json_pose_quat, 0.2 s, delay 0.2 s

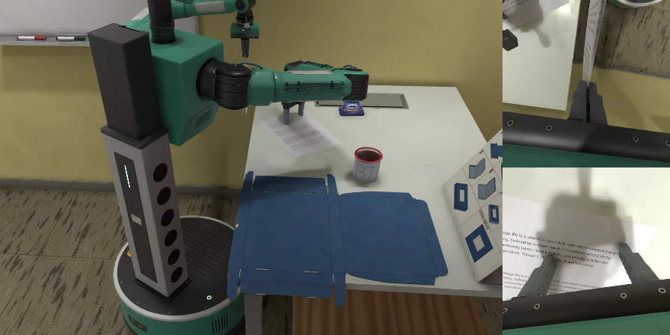R 561 -176 13, 0 0 -100, 99 -12 0, 85. L 535 44 251, -1 1 -100, -50 86 1, 2. Base. Camera -950 -1055 1030, 65 48 -59, 58 -82 -2
{"right": {"position": [0.561, -0.176, 0.013], "rotation": [0.001, 0.748, 0.663, -0.001], "gripper": 0.085}, "left": {"position": [0.535, 0.044, 0.251], "rotation": [0.002, 0.261, -0.965, -0.003], "gripper": 0.002}, "base": [0.000, 0.000, 0.000]}

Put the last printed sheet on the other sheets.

{"right": {"position": [0.543, -0.122, 0.010], "rotation": [0.004, 0.852, 0.523, 0.003]}, "left": {"position": [0.535, 0.044, 0.250], "gripper": 0.000}}
